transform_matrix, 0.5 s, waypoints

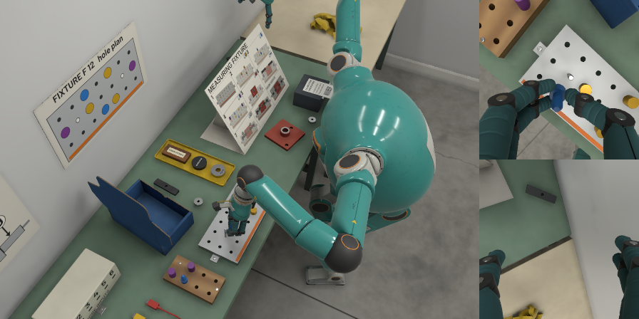R 424 -515 257, 32 -26 -91, 73 -55 41, 126, tips 0 -75 146, 12 74 147, -12 74 147. L 439 375 106, 22 10 -97, 28 -96 -4, 10, tips 0 15 145, 12 -12 146, -12 -13 147. Base. Camera 357 1015 1272, 5 -61 -79, -100 -8 -1
right matrix: 0.608 0.728 0.316 0.424 0.793 -0.551 -0.259 -0.515 -0.015 0.408 -0.913 0.257; gripper: 0.126; thumb: 0.000 -0.075 0.146; index: 0.012 0.074 0.147; middle: -0.012 0.074 0.147
left matrix: 0.936 0.279 0.216 0.439 0.263 -0.960 0.099 0.375 0.235 -0.036 -0.971 0.106; gripper: 0.010; thumb: 0.000 0.015 0.145; index: 0.012 -0.012 0.146; middle: -0.012 -0.013 0.147
base: 0.000 0.000 0.000

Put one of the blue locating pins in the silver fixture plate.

left matrix: 0.949 0.316 0.010 0.397 0.316 -0.949 0.008 0.307 0.012 -0.004 -1.000 0.072; gripper: 0.000; thumb: 0.000 0.006 0.142; index: 0.012 -0.005 0.144; middle: -0.012 -0.005 0.144
